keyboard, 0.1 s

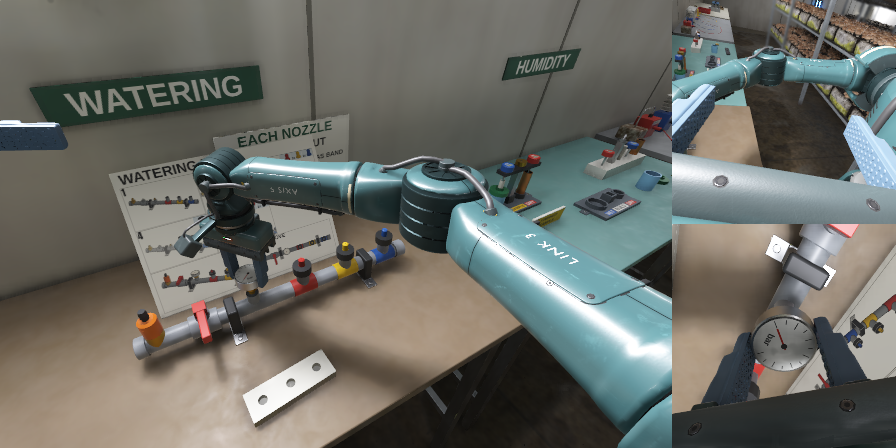R -160 424 405, 1 100 1, -93 1 36, 50. L -228 100 193, 98 7 20, 20 0 -98, 110. Base. Camera 549, 0 60 80, 100 0 0

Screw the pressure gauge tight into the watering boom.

R> f4 x5
